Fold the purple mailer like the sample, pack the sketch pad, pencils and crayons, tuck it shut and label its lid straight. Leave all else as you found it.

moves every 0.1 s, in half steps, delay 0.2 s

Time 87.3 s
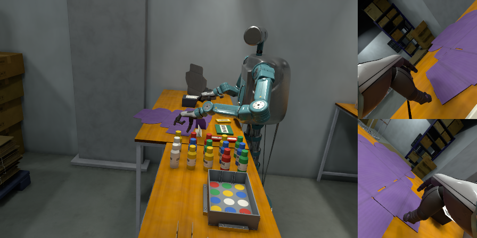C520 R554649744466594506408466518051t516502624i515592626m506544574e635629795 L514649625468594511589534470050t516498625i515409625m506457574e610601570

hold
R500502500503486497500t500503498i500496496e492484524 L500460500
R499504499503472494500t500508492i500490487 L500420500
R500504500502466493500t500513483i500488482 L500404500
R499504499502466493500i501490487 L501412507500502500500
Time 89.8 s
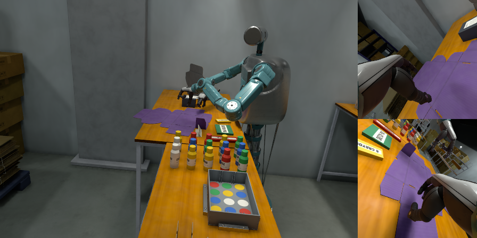C520 R554654741493599490443488419016t517525607i517569607m506544574e617598819 L516625681473594522572535440050t516498625i515409625m506457574e581609595

B498520472
B497531457
B496535451
B497531457
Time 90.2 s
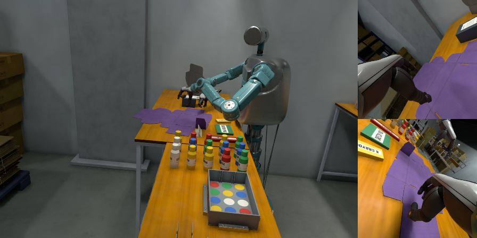C520 R557654741493599490439488422016t517525607i517569607m506544574e622598816 L516625683475594523568534435050t516498625i515409625m506457574e578609593

B498520472
hold
hold
hold
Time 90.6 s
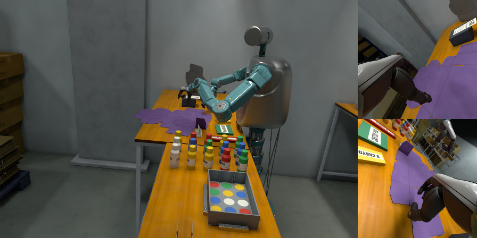C520 R562654738491599491430488429016t517525607i517569607m506544574e637598805 L516625684477594526561535428050t516498625i515409625m506457574e566609590

hold
hold
hold
hold
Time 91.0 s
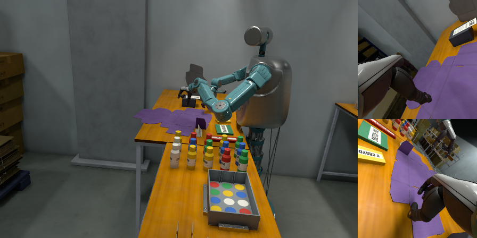C520 R562654738491599491431488429016t517525607i517569607m506544574e637598805 L516625685477594526561535429050t516498625i515409625m506457574e566609590

R501500499 L501544499500502500500
R502500496 L500588497499504499500
R503500494500502500500 L499610496
R503500497 L499606499
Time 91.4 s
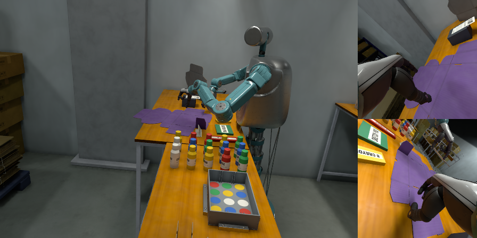C520 R562654738491599491431488429016t517525607i517569607m506544574e637598805 L516631685478594526560534428050t516498625i515409625m506457574e567610589

R503500497500502500500 L501594499
R503500497 L501576499
R503500497500502500500 L500554500
R503500497 L500536500
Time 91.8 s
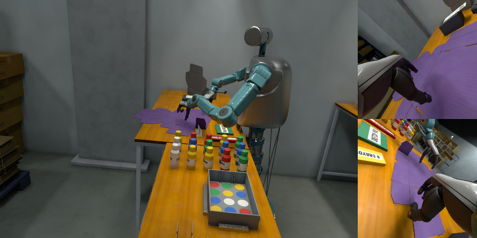C520 R563654737491599491430488430016t517525607i517569607m506544574e637598805 L516652685478594526560534427050t516498625i515409625m506457574e573617590

L500522500500500500500
Lt500499500
Lt500499500
R497502500
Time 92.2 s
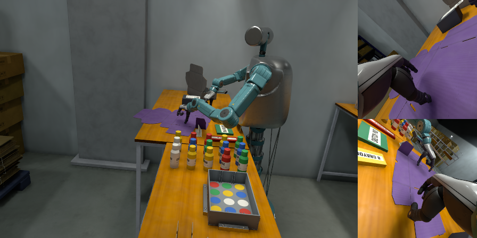C520 R564654737491599491429488431016t517525607i517569607m506544574e638598805 L516656685478594526560534427050t515498625i515409625m506457574e575619591

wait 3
R496502501
Lt500501500
hold
hold
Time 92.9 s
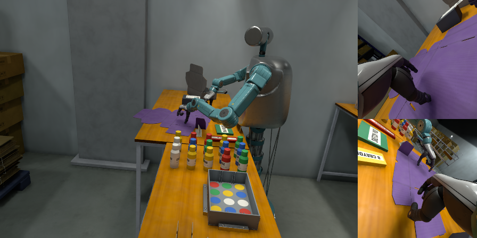C520 R564654737491599491429488431016t517525607i517569607m506544574e638598805 L516657685479594525560533427049t515497624i515409625m506457574e575619591

R496520501
R496542501
R497548500 Lt500502500
R499542499
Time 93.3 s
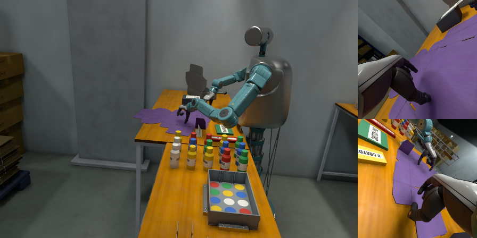C520 R563657737491599491429488430016t517525607i517569607m506544574e637599805 L516657685479594525560533427049t515497624i515409625m506457574e575619591

R499532499
R497522497
R496510493
R495506488 Lt500503500
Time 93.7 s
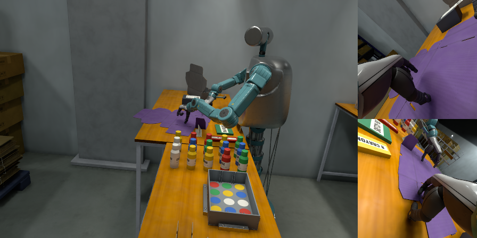C520 R563665737491599491429488430016t517525607i517569607m506544574e637603803 L516657685479594525560533427049t515497624i515409625m506457574e575619591

R494504484
R494502487
R495494488t501500500
R496486490t502501500
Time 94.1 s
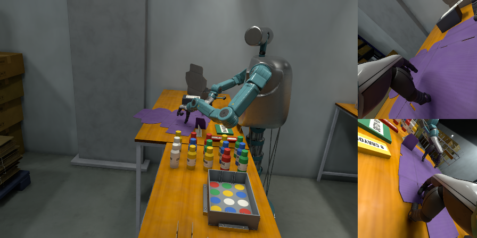C520 R563665735491599492429488430017t516525606i517569607m506544574e636604801 L516657685479594526560533427049t515497624i515409625m506457574e575619591

R495472488
R494460484 Lt502503501
R490452477t502503498
R489450467
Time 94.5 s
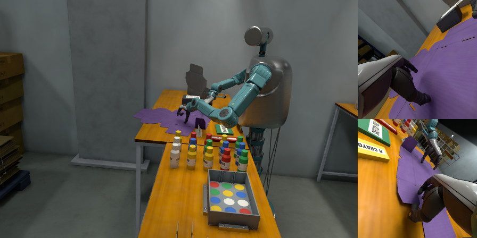C520 R562661733491599492429488430018t516523608i517569607m506544574e636604801 L516657685479594525560533427049t514497624i515409625m506457574e575619591

R485454457t503504498
R483462448 Lt504503500
R480474440t502504499 Lt505503499
R480486437
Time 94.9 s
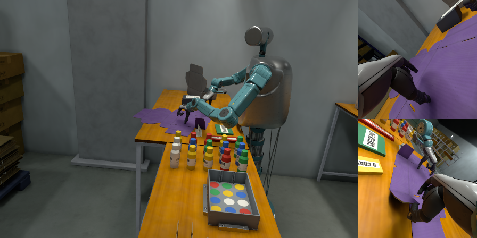C520 R561651727491599492429488430017t517524605i517569607m506544574e632604801 L516656685479594525560533427049t513497625i515409625m506457574e575619591

R480500437t501503500
R480510440t501501501 Lt505504500
R483522443t500499502
R484530447t499498503
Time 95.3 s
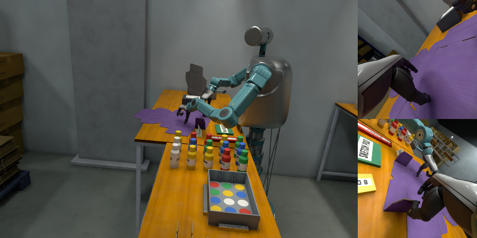C520 R557648714491599491429488430012t519529603i517569607m506544574e622609794 L515657684479594525560533427049t514497624i515409625m506457574e575619591

R485538454t498497504
R486542461t498497503 Lt505504500
R490542471
R494540481t499498501
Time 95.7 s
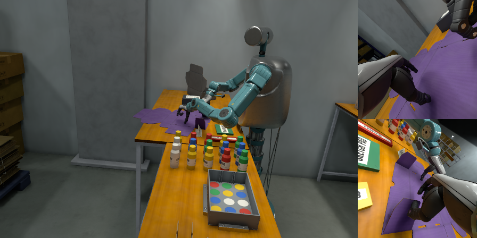C520 R554654703492599491429488430014t518527607i517569607m506544574e617616784 L515656685479594525560533427050t514498624i515409625m506457574e574619591

R496532490
R497522494t500499500
R497514497
R499506499 Lt506504500
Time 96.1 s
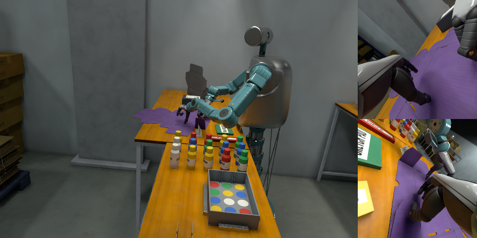C520 R553662699491599491429488430017t517525608i517569607m506544574e616620779 L515656685479594525559533427050t514498624i515409625m506457574e574619591

R497480497
R497448497t501500500e481482509
R499430511
R506434527
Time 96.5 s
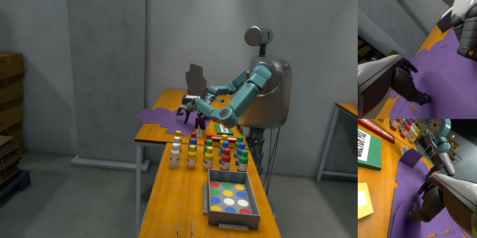C520 R553659699491599491429488430017t517524607i517569607m506544574e616620779 L515656685479594525559533427050t515498624i515409625m506457574e574619591

R509440540
R506446548
R479466560
R446488568 Lt505504501
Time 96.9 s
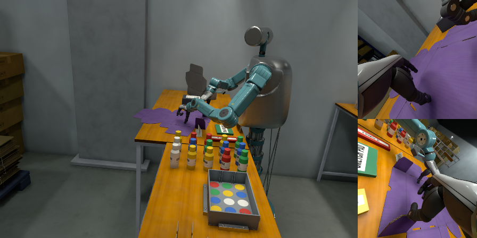C520 R554645705491599491429487431017t517525607i517569607m506544574e614614785 L515656684479594525559533427050t515498624i515409625m506457574e574619591

R428500573
R427502574
R428502573
R428504573 Lt505504499
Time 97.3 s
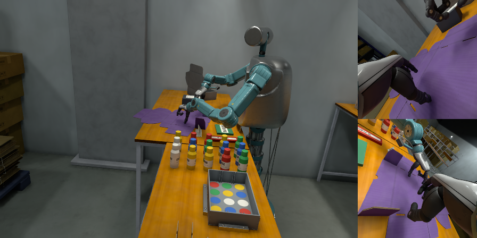C520 R543642719491599491429488430017t517525607i517569607m506544574e615607791 L515656685479594525559533427050t515498625i515409625m506457574e574619591

R431518570
R436536566
R439546564
R436548563
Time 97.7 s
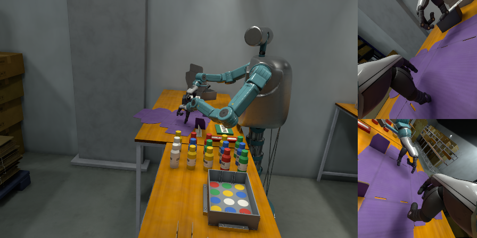C520 R529645735492599491429488430017t517525607i517569607m506544574e611603792 L515656685479594525559533427050t515498624i515409625m506457574e574619591

R436550563
R442552561
R464556538
R485558513 Lt504504500
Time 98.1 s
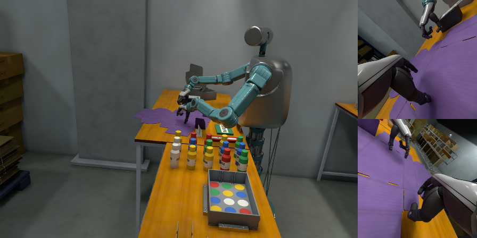C520 R516655748492599491429487430017t517525607i517569607m506544574e605604786 L515656685479594525559533427050t515498624i515409625m506457574e574619591

R497546500
R499528499
R496512493
R495506488t500501500
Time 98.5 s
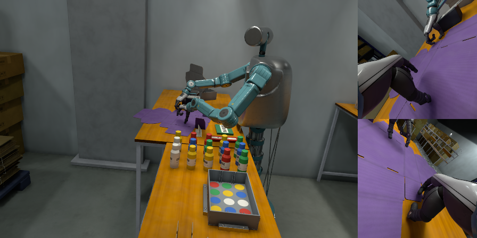C520 R513665751491599491429487430017t517525607i517569607m506544574e601606780 L515656685479594525559533427050t515498624i515409625m506457574e574619591

R494506484 L503520500
R495504486
R498496489
R498486489 Lt504504500
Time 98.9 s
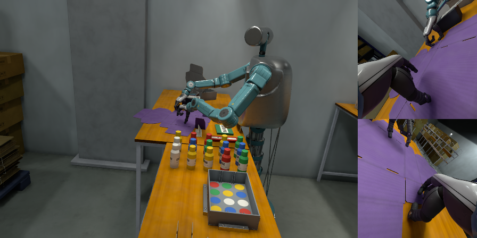C520 R512665749491599491429488431017t517525606i517569607m506544574e600607778 L515656685479594525559533427050t514498624i515409625m506457574e574619591

R496472487
R495460483 Lt504503500
R493454474t503503498
R490454466e490478507
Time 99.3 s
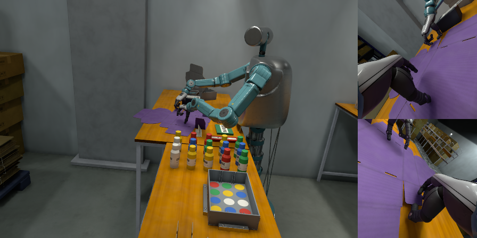C520 R512661748491599492429488431018t515524608i517569607m506544574e600606779 L515656685479594525559533427050t514498624i515409625m506457574e574619591

R488456454t504504498
R486464445 Lt505502500
R483476437t504503500
R483488434
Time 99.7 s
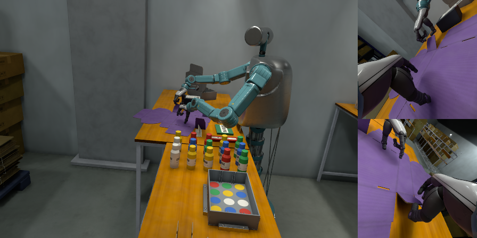C520 R510651741491599491429487430016t516525605i517569607m506544574e598602781 L515656685479594525559533427050t514498624i515409625m506457574e575619591

R485502436 Lt504502500
R485512438t502499502
R484524441t501498502
R484532447t500497503
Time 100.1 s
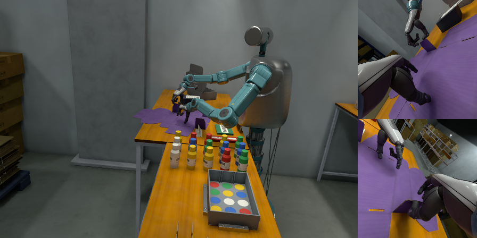C520 R506648728491599491429488430012t519529604i517569607m506544574e593600775 L515657684479594525560533427050t514497624i515409625m506457574e575619591

R485538454t500497502
R488542463t499497501
R490542471t499498501
R494540481
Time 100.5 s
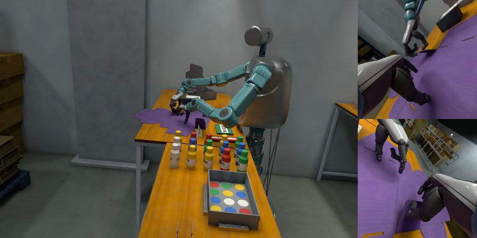C520 R503654717492599491429488430016t519526607i517569607m506544574e589602766 L515657684479594525560533427050t514498624i515409625m506457574e575619591

R495534488t499500500
R495524494
R496514498 Lt504501500
R499512499t499500500
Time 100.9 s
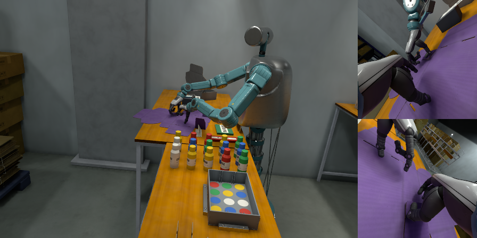C520 R502662713491599491429488430017t518524607i517569607m506544574e588605759 L516657684479594525560533427050t514498624i515409625m506457574e575619591

hold
Lt505501501
Rt499500501
hold
R497504500t499501501
R497478497
R497448497t499501501
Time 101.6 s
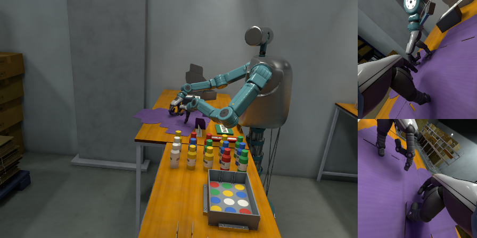C520 R502662713491599492429488431017t517525606i517569607m506544574e588605758 L516656684479594525559533427049t514497624i515409625m506457574e575619591

R499432511
R507434529t501500500e503472548
R509438540
R511448544
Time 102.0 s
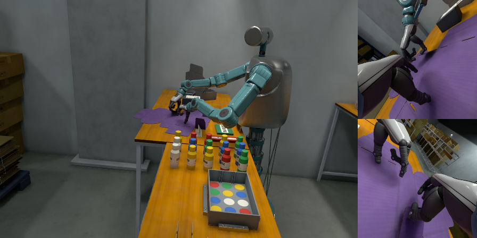C520 R502653714491599491429488430016t516526607i517569607m506544574e588603763 L516656684479594525560533427049t514497624i515409625m506457574e575619591

R506468530
hold
R499500501
hold
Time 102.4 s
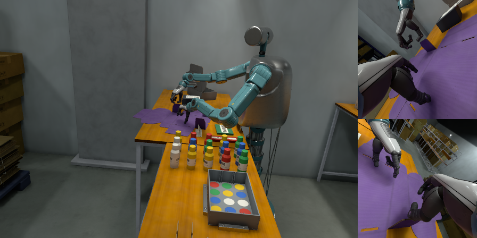C520 R504642721491599491429487431016t517526607i517569607m506544574e590598772 L516656684479594525559533427049t514497624i515409625m506457574e574619591

hold
hold
R510500493498508504500t500497500i500503500 L501498501t503500500i500503497
R523498487495518507500t498491501i499508500 L501478501t502495494i500508488
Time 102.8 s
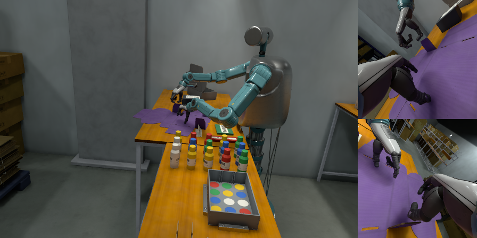C520 R505642722491599491429488430016t517526607i517569607m506544574e590598772 L516656684479594525560533427049t514497624i515409625m506457574e574619591

R532498485494522508500t497486506i498513506 L497458500t501489486i501512483
R533494483495520510500t498485512i498516514 L493454493501502501500t499489483i501510486
R533496483495520510500t499486515i499512516 L481466482497508500500t499491487i501510493
R531498483494520508500t502491511 L470478473494514497500t500489494i501509499
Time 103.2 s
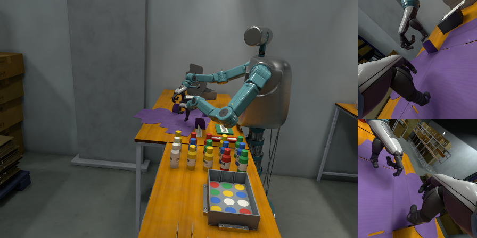C520 R508642720486599490423483439028t516517609i516577609m506544574e594601777 L516652685479594526560533427037t517490619i515419614m506457574e574618590

R531498483494520508500t503496505i501503504 L463484468493516495500t501491498i501505500
R532496485494520508500t501499501i500502501 L462484467493514495500t501496500i501503500
R533494483492522510500t501499500 L463486466493514495500i500501500
R531498483494520508500t500498500 L463486466492516497500
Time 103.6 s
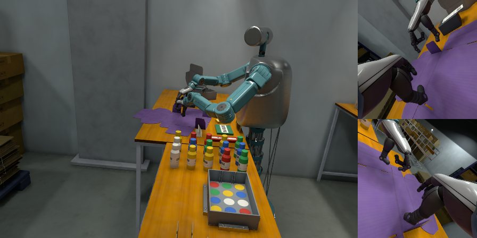C520 R515641716478597489416475451049t516503624i515590625m506544574e601607779 L510647679482595524554530421019t516477607i517430608m506457574e568609586

R526506484495518507500t498499500 L462488467493516498500t500499500
R522516488495516507500 L463496468494514497500t500499499i500503499
R513538494 L465508470493514495500t500498500i500501500
R504558499 L466518471493514495500t500499500
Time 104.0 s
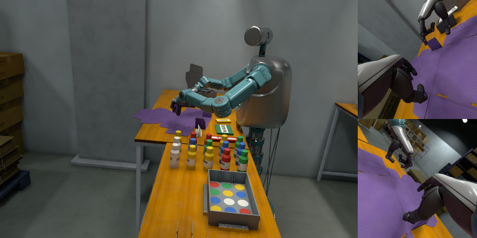C520 R521640712470595489412468465051t516502624i515592625m506544574e607615778 L502644672487597521545524414018t517477607i517431608m506457574e563602585

R500562500 L466522471494514497500i500499500
R500552500 L467524470493514498500
R500540500 L467524470493514498500
R501532499 L466524471493514498500
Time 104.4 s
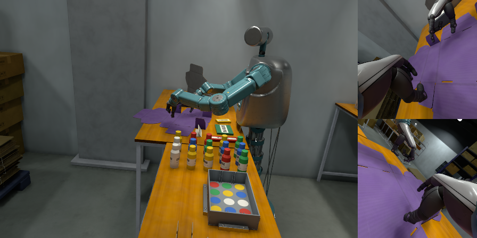C520 R523650712468594488411466469050t515502624i515592625m506544574e612620775 L495647665492598518537519409015t517475607i517432608m506457574e560600588

R500526500 L465526470492514497500
R500520500e501502499 L469522472493512495500
R500520500e501502499 L481516482496508498500
Rt501500501e503504497
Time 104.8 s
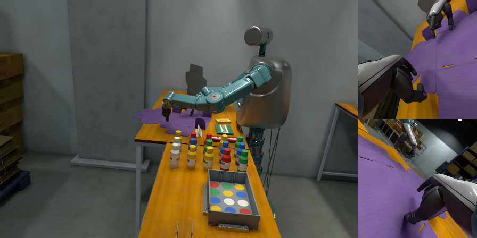C520 R523656711468594488411466469051t515502624i515592625m506544574e614622774 L488652659496599513527514405016t517475607i517432607m506457574e556600596

hold
hold
Rt502499500
R500520503
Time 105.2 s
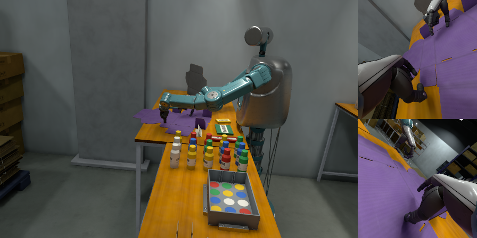C520 R523657711469594489411467469050t514503624i515592625m506544574e613621774 L486654657497599512524512404016t517475607i517432607m506457574e554599599

L496502501
Rt503499500
R500518503500502503500 L496502501
hold
hold
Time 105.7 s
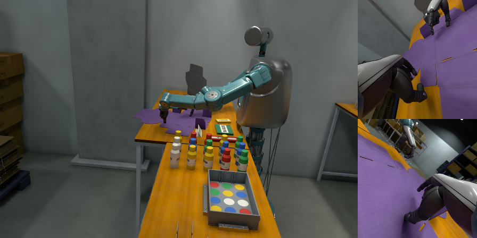C520 R523657711469594489411467469050t514503624i515592625m506544574e613621774 L486654657497599512524512404016t517475607i517432607m506457574e554599600

hold
L497522500
Rt502498501 L497544500
L499550501
Rt503498501 L500544503
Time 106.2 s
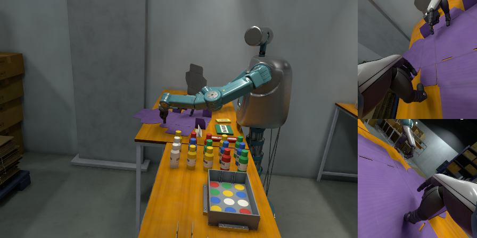C520 R523657712469594489411467469050t515503624i515592625m506544574e613622774 L485655656497599512524512404016t517475607i517432607m506457574e554599601

R500520500 L500532503
L500522503
Rt503497499 L500512508
L501506513
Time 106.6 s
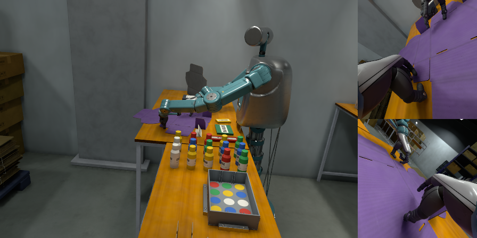C520 R523656711469594489411467469050t515503625i515592625m506544574e613622774 L486664657497599512524512404016t517475607i517432607m506457574e555602605

L503506516
L505504514
L504496510
L502486509
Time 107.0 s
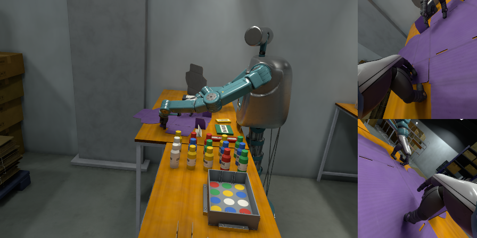C520 R523657711469594489411467469050t515502624i515592625m506544574e613622774 L486665659497599512524512404015t517475606i517432607m506457574e555603607

Rt504498500 L502472511t503499499e495486483
L503460516t503499499
L506454524
Rt504498501 L510454534t503498499
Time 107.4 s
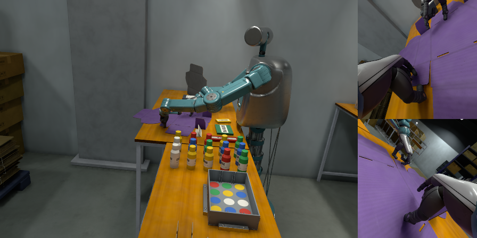C520 R523657711469594489411467469051t514502624i515592625m506544574e613622774 L486662660497599511524512404017t515476607i517432607m506457574e554602604

L515456546
Rt505498501 L517464555t504498499
L518478562
Rt505498500 L518490565t504498500
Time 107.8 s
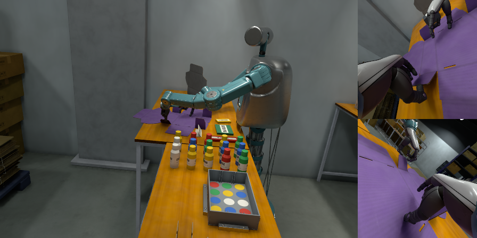C520 R523657711469594489411467469051t514502624i515592625m506544574e613622774 L488652665496599512524512404016t516476606i517432607m506457574e554598601

L520502563
L520512563t502500502
L518524559t501502503
Rt504497500 L516534553t500503503
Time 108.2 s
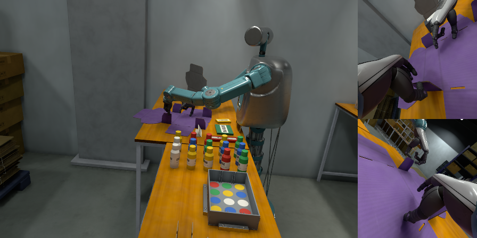C520 R523656712469594489411467469050t515503625i515592625m506544574e613622774 L491647678497599512524512404013t519472604i517432607m506457574e552598606

L513540545t499504503
L511542539t498503502
L507544529t498502501
L503540519t498501500
